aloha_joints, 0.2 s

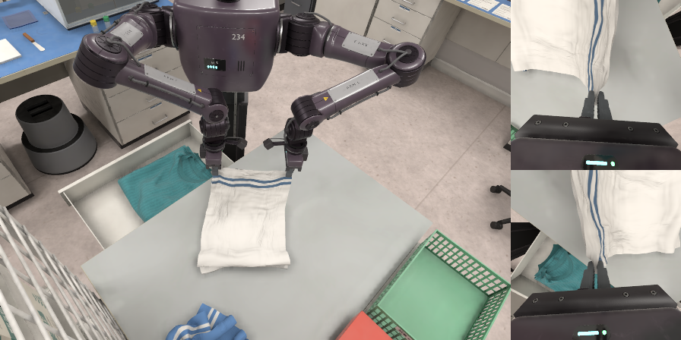R joints 107 10 -123 122 -57 -3 107, 316 -28 937, 3 0 -100, 100 0 3, 5. L joints 103 60 -125 135 -67 -14 71, 312 222 937, 3 0 -100, -100 -1 -3, 5. Torso joints 804. Base. Camera 985 37 1816, -61 6 -79, 1 100 7
[1.789, 1.049, -2.187, 2.358, -1.175, -0.251, 1.236, 0.05, 1.861, 0.176, -2.141, 2.133, -0.996, -0.048, 1.866, 0.05, 0.804, 0.000, 0.000, 0.000]

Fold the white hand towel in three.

[1.789, 1.041, -2.184, 2.356, -1.176, -0.248, 1.241, 0.06, 1.861, 0.177, -2.141, 2.133, -0.996, -0.047, 1.865, 0.06, 0.804, 0.000, 0.000, 0.000]
